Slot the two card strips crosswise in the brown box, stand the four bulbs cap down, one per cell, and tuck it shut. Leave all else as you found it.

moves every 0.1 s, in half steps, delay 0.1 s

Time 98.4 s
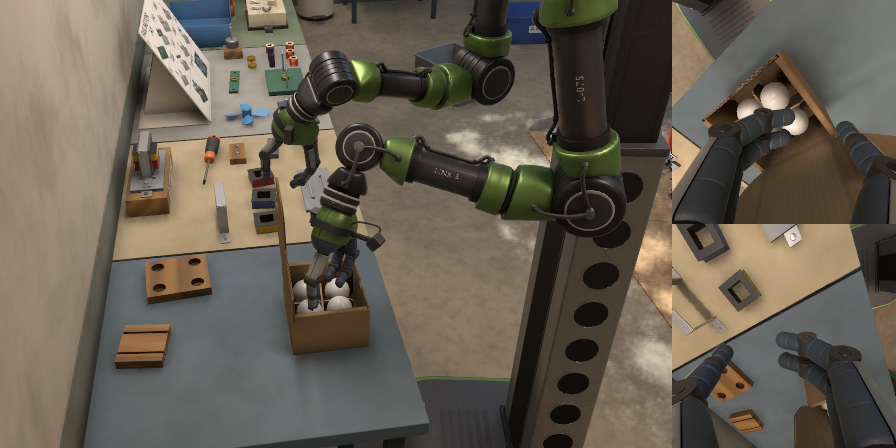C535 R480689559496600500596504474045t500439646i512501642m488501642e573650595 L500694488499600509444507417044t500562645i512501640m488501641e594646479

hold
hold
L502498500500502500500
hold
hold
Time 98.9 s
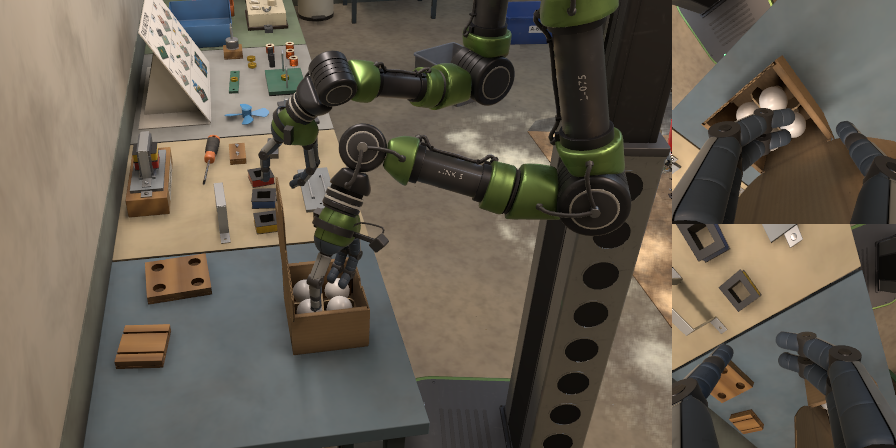C535 R480689559496600500596504474045t500439646i512501642m488501642e573650595 L500694487500600509444507418044t500562645i512501640m488501641e595646479

hold
B499501501
B493505507
B481513519
B468521531
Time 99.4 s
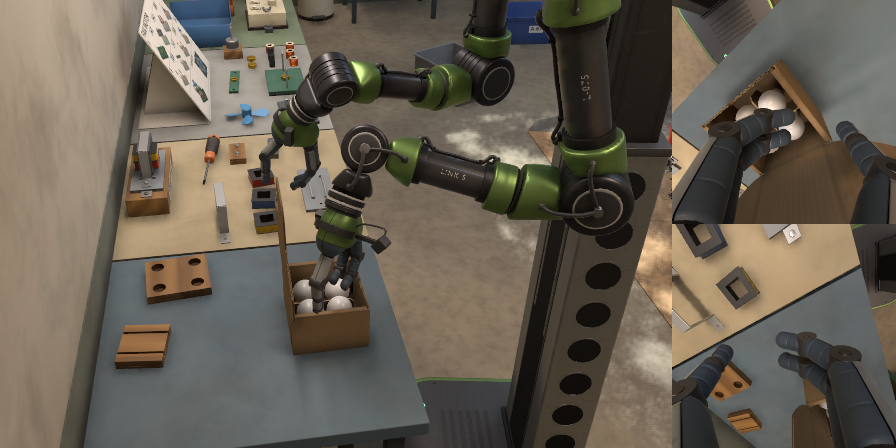C535 R481690555496600499597503476045t500439646i512501642m488501642e575650592 L504694483500600509445507416044t500562645i512501640m488501641e600645477

B458528541
B453531545
L507500495 B453530545
B459526540
B470520531
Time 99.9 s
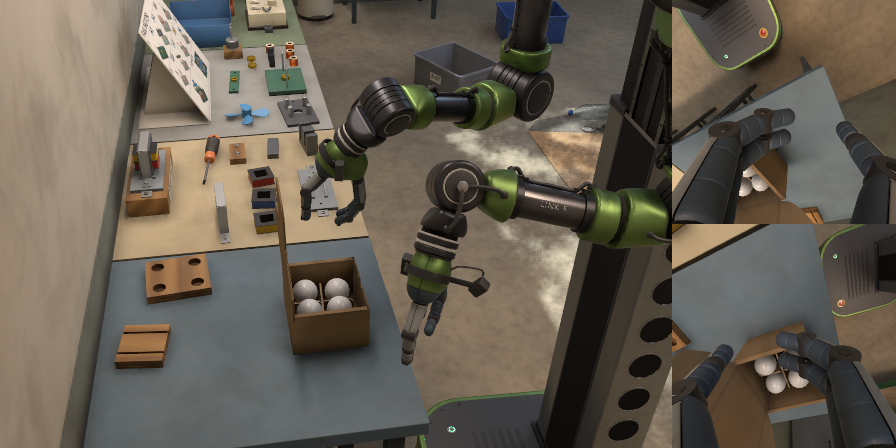C535 R506688520495600499600504491045t500439646i512501642m488501642e590650574 L540694453497599510459508409044t500562645i512501640m488501641e633645464

B483511518
hold
hold
hold
hold
